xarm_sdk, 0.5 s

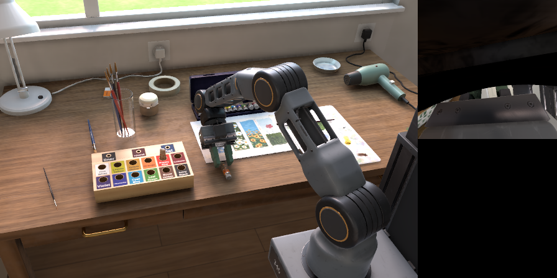R 225 -359 26, 0 85 -52, -100 1 1, 27. Base. Camera 525 496 794, -23 -76 -61, -96 27 3
arm.set_servo_cartesian([225.2, -359.4, 25.6, 179.0, 58.4, -91.3])
arm.set_gripper_position(240)
base.move(0.0, 0.0, 0.0)

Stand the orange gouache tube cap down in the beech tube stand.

arm.set_servo_cartesian([225.2, -359.3, 25.5, 178.9, 58.3, -91.3])
arm.set_gripper_position(0)
